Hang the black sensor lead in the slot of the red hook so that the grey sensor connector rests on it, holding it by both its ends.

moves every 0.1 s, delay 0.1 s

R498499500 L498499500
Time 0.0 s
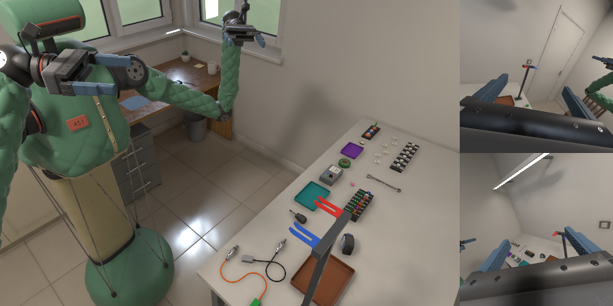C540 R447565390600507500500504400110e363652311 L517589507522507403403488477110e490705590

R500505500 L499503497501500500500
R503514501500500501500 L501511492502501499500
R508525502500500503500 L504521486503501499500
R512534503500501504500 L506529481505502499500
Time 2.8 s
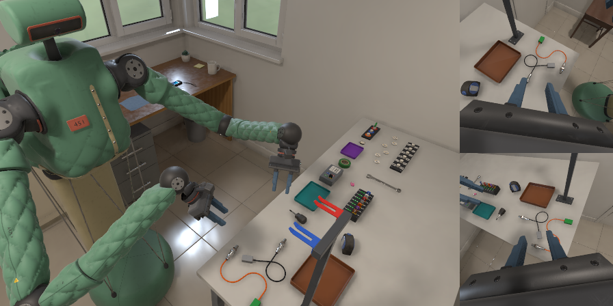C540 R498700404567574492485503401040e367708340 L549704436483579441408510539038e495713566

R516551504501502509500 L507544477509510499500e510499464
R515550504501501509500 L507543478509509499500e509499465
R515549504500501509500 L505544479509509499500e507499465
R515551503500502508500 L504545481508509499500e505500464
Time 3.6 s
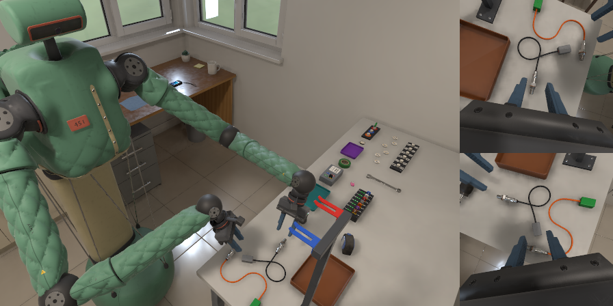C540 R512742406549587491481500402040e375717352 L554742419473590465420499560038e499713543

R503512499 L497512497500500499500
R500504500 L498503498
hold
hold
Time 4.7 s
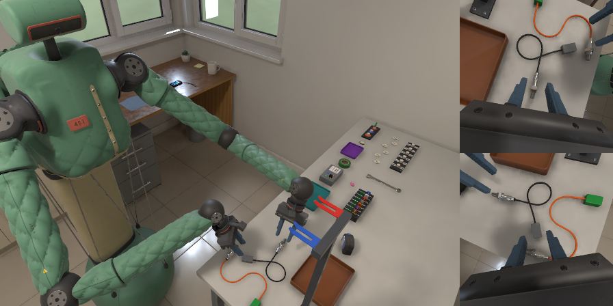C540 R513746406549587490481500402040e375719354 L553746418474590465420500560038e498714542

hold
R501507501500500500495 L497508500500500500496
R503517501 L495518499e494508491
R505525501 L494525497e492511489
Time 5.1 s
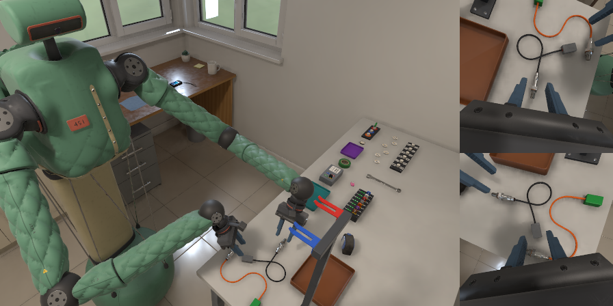C540 R513748406549587490481500402040e375719355 L553747418474590465420500560034e498714542

R506526500 L494527496500499500500
R505523499500500500500 L495525496
R504518499 L495519497
R502512499 L496512498
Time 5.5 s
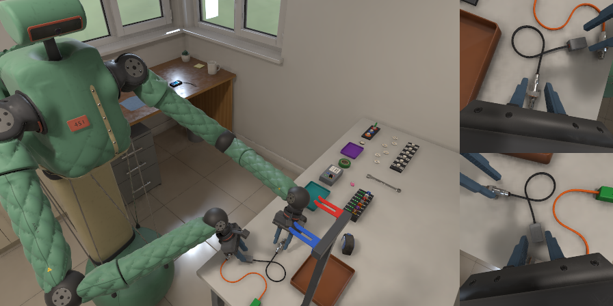C540 R516759406549587490481500402035e375722358 L551759417473590465420500560034e494719541

R500507499 L497506498
R499502500
R499500500 L499499500
hold
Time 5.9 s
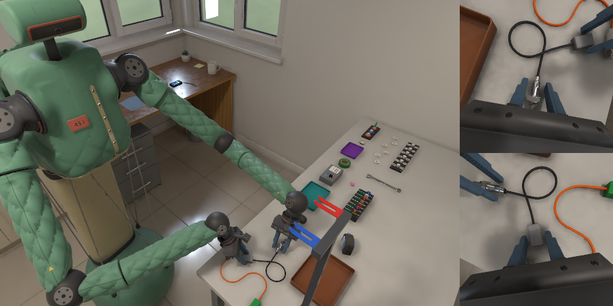C540 R517763406549587491481500402035e375723359 L550763416474590465420500560034e493720540

R499499500500500500465 L499498500500500500466
hold
hold
hold
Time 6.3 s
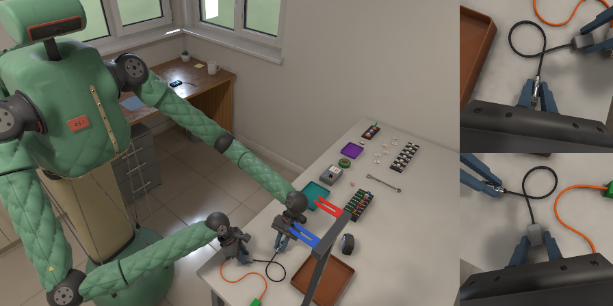C540 R517763406549587491481500402024e375723359 L551763416473590465420500560015e493720540

hold
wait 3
R499487500 L499495500
R499476500 L499491500
R499464500499499500500 L499486500
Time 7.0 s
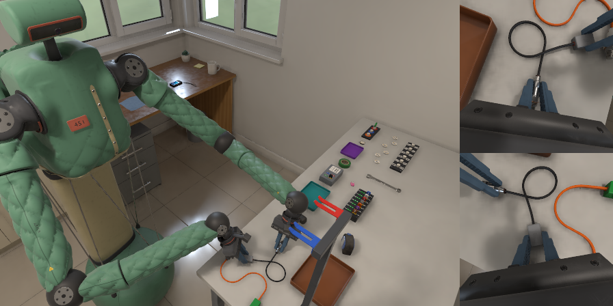C540 R517762406549587490481500402024e375723359 L551763416473590465420500560015e494720540

R500457499498498500500 L498483499499499499500
R501448498495495500500 L499480498497497499500
R502445497491491501500 L500478497495494499500e497503498
R503443497487488501500 L500478496494493499500
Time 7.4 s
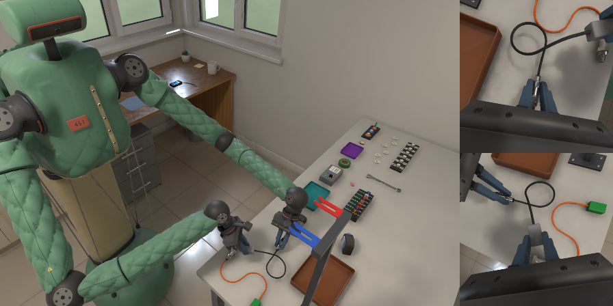C540 R517745406549586489485496401024e380716354 L551757415475589462418502558015e494719542

R504442496485486502500 L500479495493492499500
R504442495484485503500 L500479493491491499500
R506441494483484503500 L500478492490490499500
R506443494481483504500 L500479491489489499500
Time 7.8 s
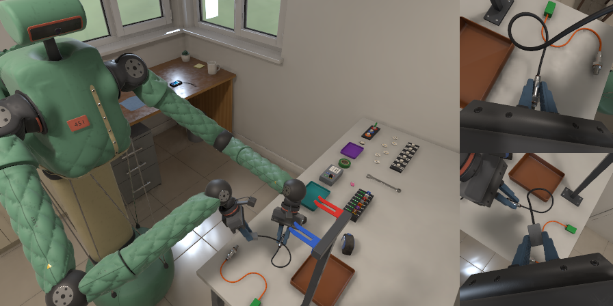C540 R520721404550585481505475403024e389700347 L551748413481585451412508547015e492721545

R507443494480481505500 L501478490489488499500
R507444494479481506500 L501480489488489499500e486514495
R508444493478481506500 L501481488488489499500e484516493
R508448492478482507500 L500482487487489500500
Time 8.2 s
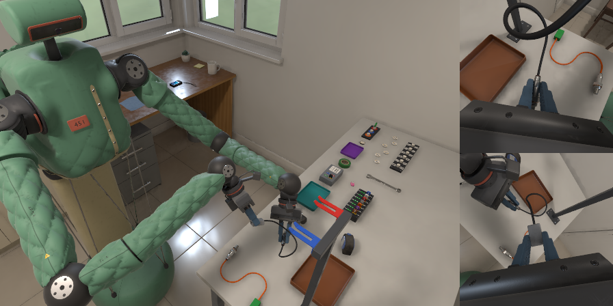C540 R523697401550581470532450419024e400678340 L552740409491576435406515531015e487725547

R509450492479482508500 L501482487487489500500
R509452492479483509500 L501484487487489500500
R509452492478483510500 L501485486487489500500
R509454492478483511500 L501485485486489501500
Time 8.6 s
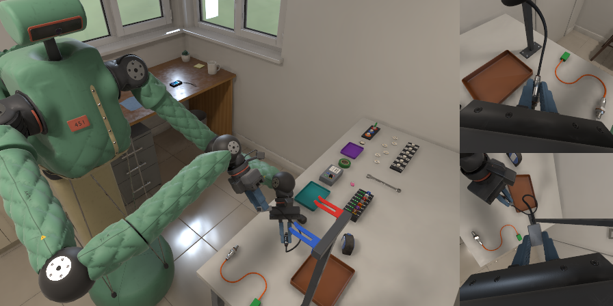C540 R527677398550575458556434450024e408655337 L553734404502562422402519512015e480732546

R509457491479484511500e513456505 L501487484486490501500
R510457490479484512500 L501487484486490501500
R511459490479485513500 L500488483486491501500e479516476
R511460490479485513500 L501489482486491501500
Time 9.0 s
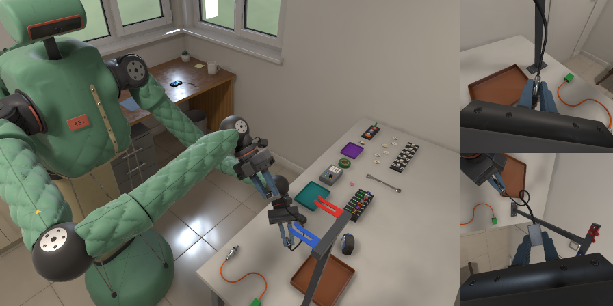C540 R532658394549569447576436488024e413633338 L554728397514546412402517493015e470738541

R512461489479485514500 L501490481485491501500
R512463488479486515500 L501490481485492501500
R513465488479487516500 L501492479485492502500
R515467487479488516500 L501493477485492502500
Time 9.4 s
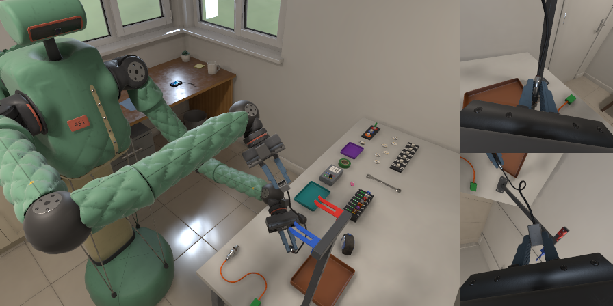C540 R538643389548561437587456523024e416612341 L555725389524526407403512478015e461745532

R517469484479488516500 L500494475485493501500
R517475483482490515500 L501496475487494501500
R515482485486492513500 L501497476489495501500
R513489486490494509500 L499499479493497501500
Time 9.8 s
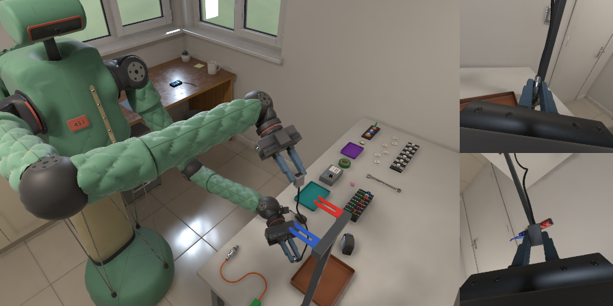C540 R546631382545553428588487546024e418596347 L556723379533507406406503467015e453748520

R511494488494497505500 L499500484496498501500
R506497493 L498499490
hold
hold
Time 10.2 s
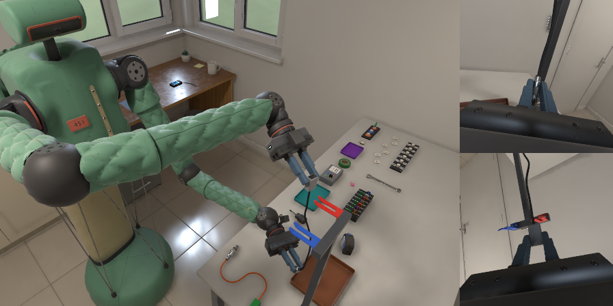C540 R551629377544550426586501552024e420592351 L556723372536501407407499464015e451748514

hold
hold
hold
hold
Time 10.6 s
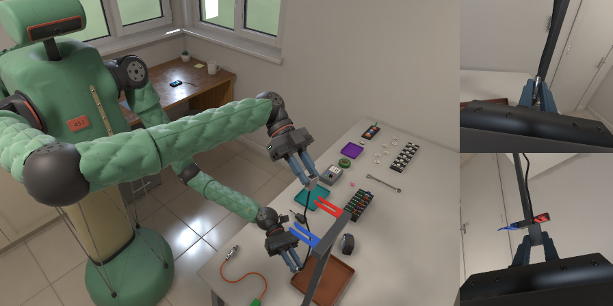C540 R551628377544550426586501552024e420592350 L556723372536501407407499464015e451748514

R497499500 L498499499
R497498500
hold
hold
hold
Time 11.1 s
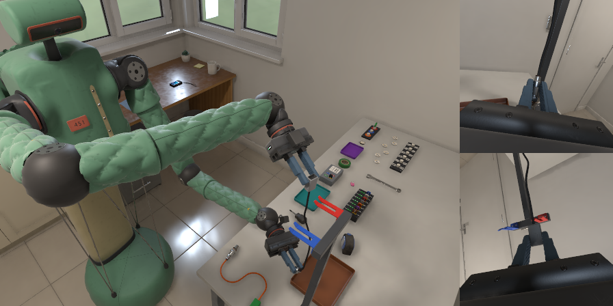C540 R551629377544550426586501552024e420592350 L556724372536501407407499464015e451748514

R501499497 L500498498
R504499493 L502499496500500499500
R507500489500499499500 L503500493
R510500487 L504500493
R511500486e508513504 L505501493
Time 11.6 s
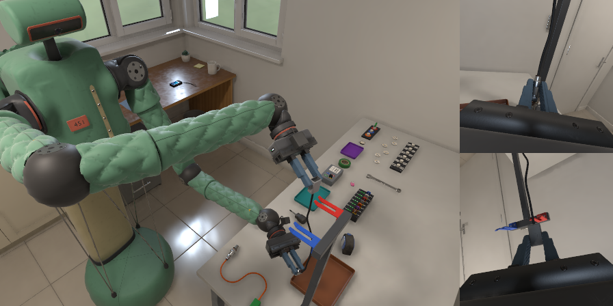C540 R553629375545550426585500552024e420593350 L557724370536500407407500464015e452747513

R511499488e508513505 L505501493
R510501488 L504502494
R509503489 L504504495
R505505492 L502506496
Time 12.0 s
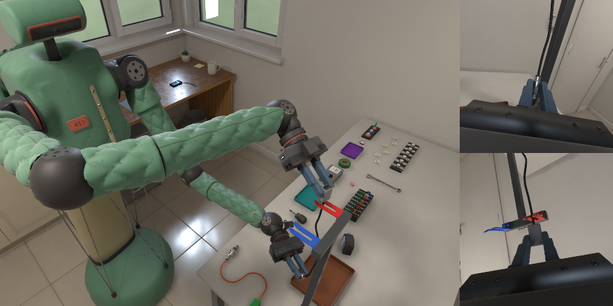C540 R559630369545550426585500552024e421595351 L560726367536500407407500464015e454746510

R502506496 L500508498
R499505499 L499507499
R498504500 L498504500
R498501500 L498501500
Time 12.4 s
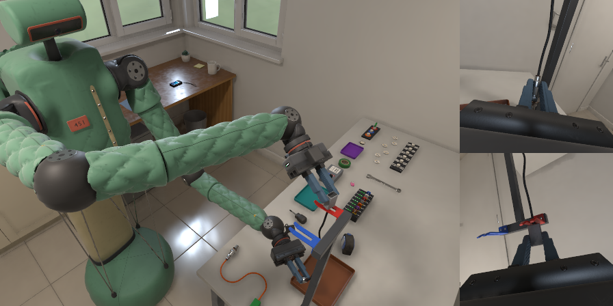C540 R561633367545550426585500552024e422597351 L561729366536500407407500464015e455745510

hold
hold
R498499500500500500522 L498499500500500500537
hold
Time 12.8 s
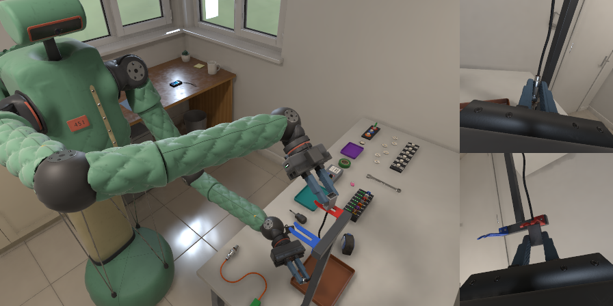C540 R561634367545549426585500552024e422598351 L561730366536500407407500464015e455745510

hold
hold
hold
R498498500 L498497500
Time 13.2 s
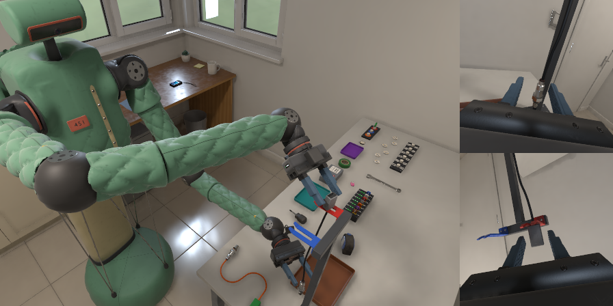C540 R561634367545549426585500552046e422598351 L561730366536500407407500464052e455745510

R497497501 L498497501
R494494506 L496497507
R491489512 L492496515e496503506
R486482519 L488495525e492506514
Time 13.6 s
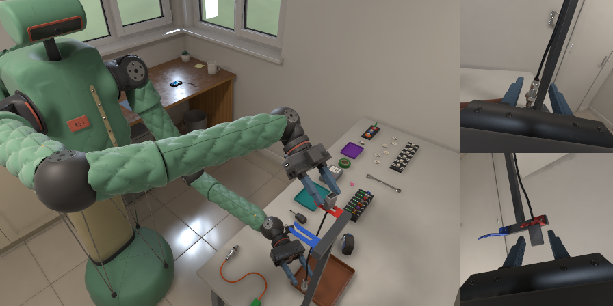C540 R560633368545549426585500552046e422597351 L561730367536500407407500464052e455746511

R482476526 L485492532e491508521
R479471530 L484491538e490508527
R478469532 L482490539
R480469529 L484489537
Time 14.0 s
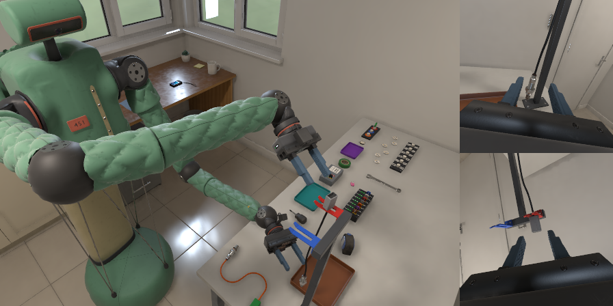C540 R554625378546549426585500552046e421591352 L556728380536500407407500464052e449750522

R483472525 L485490532
R486478519 L488491524
R489484513 L492493516
R494491506 L495495508
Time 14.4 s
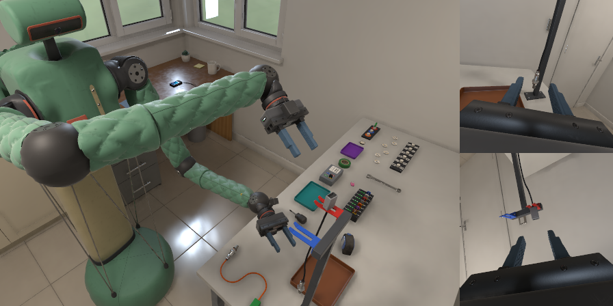C540 R547613389546549426585500552046e420584355 L550725394536500407407500464052e443753534

L497497502
hold
hold
hold
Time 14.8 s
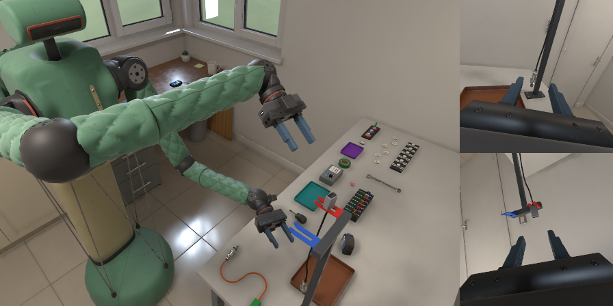C540 R546612391545550426585500552046e420583355 L549724396536500407407500464052e443753535

hold
L498498500
R498498500
hold
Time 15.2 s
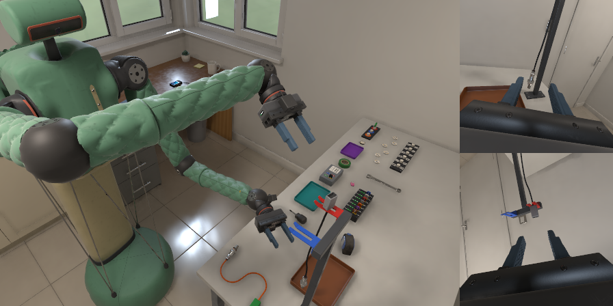C540 R546612391545549426585500552046e420583355 L549724397536500407407500464052e443753536

hold
L499498500
hold
hold
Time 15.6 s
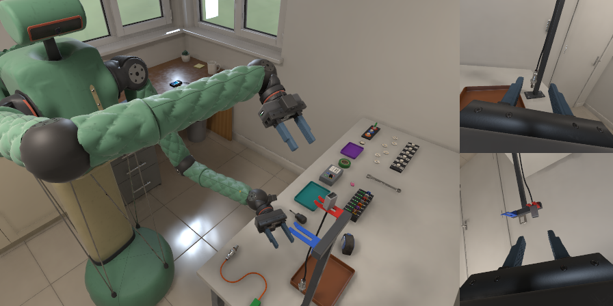C540 R546612391545549426585500552046e420583355 L549724396536500407407500464052e443753536

hold
hold
hold
hold
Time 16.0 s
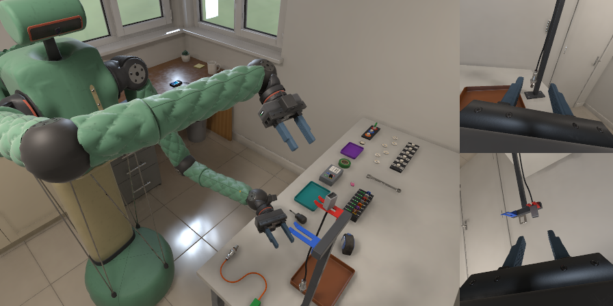C540 R546611391545549426585500552046e420583355 L549724397536500407407500464052e443753536

hold
hold
hold
hold
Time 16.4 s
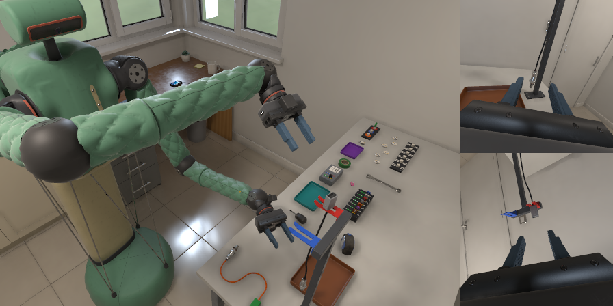C540 R546611391545549426585500552046e420583355 L549724397536500407407500464052e443753536

hold
hold
hold
hold
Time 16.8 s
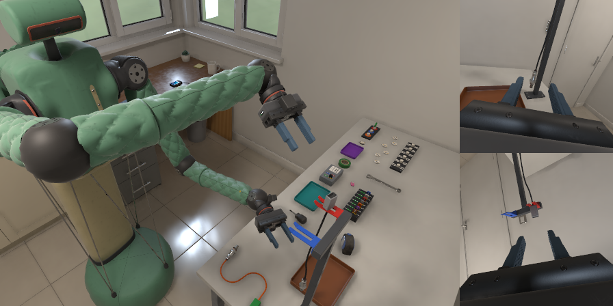C540 R546611391545549426585500552046e420583355 L549724397536500407407500464052e443753536

hold
hold
hold
hold
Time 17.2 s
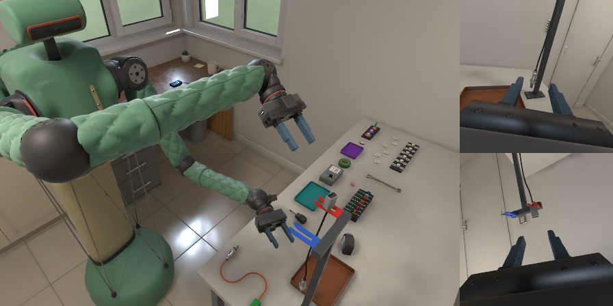C540 R546611391545549426585500552046e420583355 L549724397536500407407500464052e443753536

done
